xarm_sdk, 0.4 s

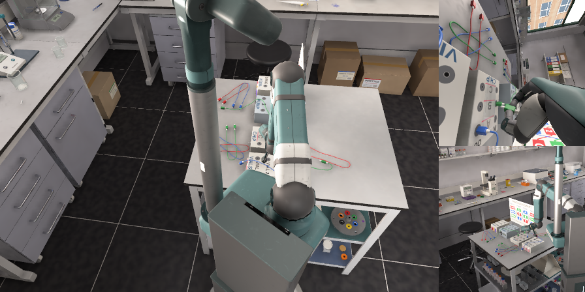R 484 326 113, 66 -3 -75, 26 95 19, 2, tips 19 34 107, 18 56 108, 7 45 62. Base. Camera -366 -159 1173, 46 45 -76, 66 -75 -5
arm.set_servo_cartesian([484.1, 325.7, 113.2, 165.8, 39.0, 155.8])
arm.set_gripper_position(14)
arm.move_thumb(19.2, 33.8, 106.9)
arm.move_index(18.5, 56.0, 108.3)
arm.move_middle(6.5, 44.7, 62.4)
base.move(0.0, 0.0, 0.0)

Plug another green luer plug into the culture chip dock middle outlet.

arm.set_servo_cartesian([490.2, 336.7, 76.5, 171.4, 46.4, 165.5])
arm.set_gripper_position(0)
arm.move_thumb(20.2, 51.7, 96.3)
arm.move_index(22.7, 40.0, 97.1)
arm.move_middle(6.5, 44.2, 62.8)
